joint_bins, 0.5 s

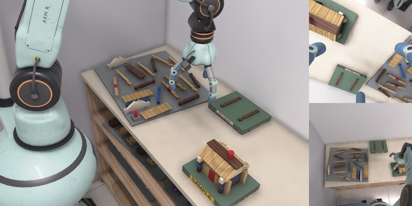R joints 24 9 112 2 54 -111, 382 -166 281, 0 0 -100, 7 100 0, 120, tips 0 -68 147, 59 34 147, -59 34 147. Torso joints 306. Base. Camera -150 -731 828, 44 65 -63, 83 -56 0

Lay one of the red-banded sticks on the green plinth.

85 153 123 121 111 242 154 128 137 129 117 121 128 139 121 128 128 128 128 128
